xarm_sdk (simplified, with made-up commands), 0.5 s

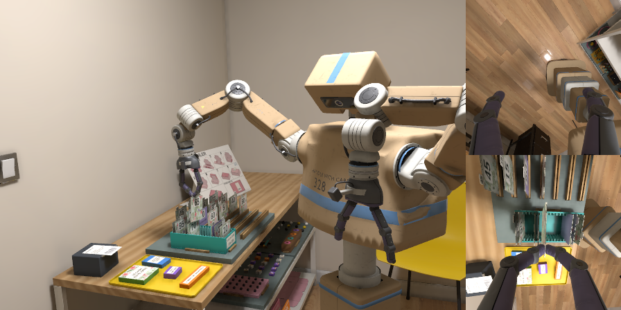R 313 -548 230, -7 4 -100, -63 78 7, 0, tips 0 -3 145, 0 8 145. L 287 291 295, 0 0 -100, 0 -100 0, 126, tips 0 75 146, 0 -74 147. Base. Camera 941 928 659, -47 -86 -18, -87 49 -5
right.set_servo_cartesian([313.4, -548.4, 230.3, 175.7, -1.4, -141.0])
right.set_gripper_position(0)
right.move_thumb(0.0, -3.0, 144.9)
right.move_index(0.0, 7.8, 145.4)
left.set_servo_cartesian([287.4, 291.2, 294.9, 180.0, 0.1, 0.0])
left.set_gripper_position(850)
left.move_thumb(0.0, 74.6, 146.0)
left.move_index(0.0, -74.0, 146.6)
base.move(0.0, 0.0, 0.0)

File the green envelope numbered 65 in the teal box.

right.set_servo_cartesian([318.6, -543.8, 193.3, 175.9, -2.3, -141.0])
right.move_thumb(0.0, 20.0, 130.6)
right.move_index(0.0, -27.1, 122.5)
left.set_servo_cartesian([287.0, 290.7, 295.2, 179.9, 0.1, 0.0])
base.move(0.1, 0.2, 0.0)
